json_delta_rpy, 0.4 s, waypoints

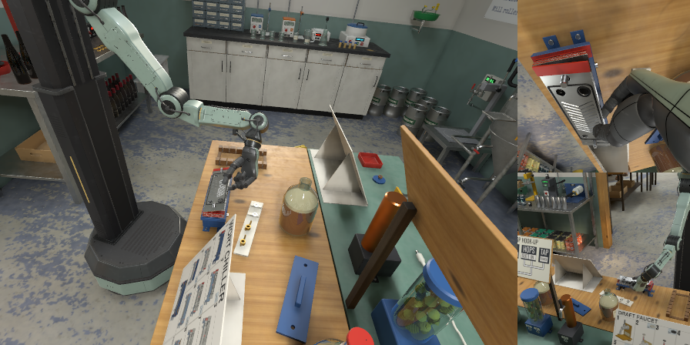R 607 -125 109, -41 -87 -28, 44 9 -89, 4, tips 19 40 149, 21 73 149, 8 52 87, -13 48 79. Base. Camera 870 -845 757, -16 78 -61, 96 27 9

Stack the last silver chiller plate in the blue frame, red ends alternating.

{"arm": {"position": {"x": 24.6, "y": 11.0, "z": 6.1}, "rotation": {"roll": 2.1, "pitch": -2.4, "yaw": -2.1}, "grip": 0.00, "thumb": {"thumb_x": 1.0, "thumb_y": 5.8, "thumb_z": -2.2}, "index": {"index_x": 0.4, "index_y": -0.3, "index_z": -0.5}, "middle": {"middle_x": 0.0, "middle_y": 0.0, "middle_z": -1.1}, "ring": {"ring_x": 0.0, "ring_y": 0.1, "ring_z": -2.8}}}
